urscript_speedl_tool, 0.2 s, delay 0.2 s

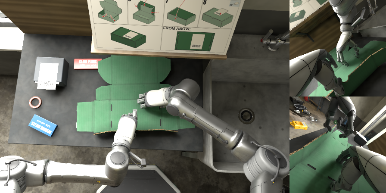R 46 1061 181, -1 100 1, -100 -1 0, 69, tips 12 9 134, 24 93 136, 6 94 135, -12 94 131. L -41 1003 97, 6 97 25, -15 26 -95, 21, tips 16 -25 119, 17 -77 123, 6 -47 80, -11 -43 72. Base. Camera 1079, 1 98 20, 100 -1 0

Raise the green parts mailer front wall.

speedl(in_tool([-0.008, 0.000, 0.004, 0.00, 0.01, 0.00]), a=5) # right
rq_move(96) # right
set_thumb([0.000, 0.000, 0.000]) # right
set_index([0.005, 0.003, 0.002]) # right
set_middle([0.000, -0.005, 0.003]) # right
set_ring([0.000, 0.000, 0.000]) # right
speedl(in_tool([0.001, -0.007, 0.007, -0.03, 0.01, 0.00]), a=5) # left
rq_move(142) # left
set_thumb([0.005, -0.038, 0.005]) # left
set_index([0.000, 0.000, 0.000]) # left
set_middle([0.000, 0.000, 0.000]) # left
set_ring([0.000, 0.000, 0.000]) # left
set_base([0.003, 0.000, 0.00])
